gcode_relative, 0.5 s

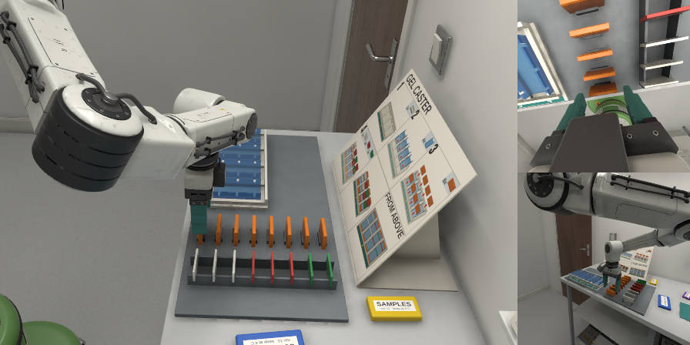R 604 -24 68, 0 0 -100, 0 -100 0, 70. Base. Camera 686 -802 707, 3 82 -57, 100 0 5

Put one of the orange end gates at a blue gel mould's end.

G91 G1 X0.2 Y1.1 Z-16.2
